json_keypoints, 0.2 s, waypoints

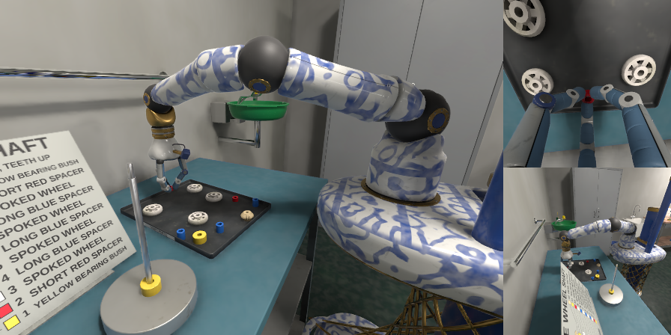R 646 134 47, -2 0 -100, 65 76 -1, 11, tips 0 -11 146, 12 6 145, -13 8 146. Base. Camera 147 603 338, 42 -85 -34, -90 -44 1
{"arm": {"points": [648.2, 134.4, 167.4, 636.3, 122.2, 47.6, 656.5, 145.5, 47.2], "thumb": [0.0, -11.4, 145.7], "index": [11.7, 6.4, 145.4], "middle": [-13.3, 7.8, 145.9]}, "base": [0.0, 0.0, 0.000]}

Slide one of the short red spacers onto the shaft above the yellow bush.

{"arm": {"points": [645.4, 137.2, 172.7, 637.7, 129.5, 52.8, 650.8, 144.6, 52.6], "thumb": [0.0, 3.1, 137.7], "index": [-6.3, -3.3, 134.5], "middle": [6.1, -3.8, 133.5]}}
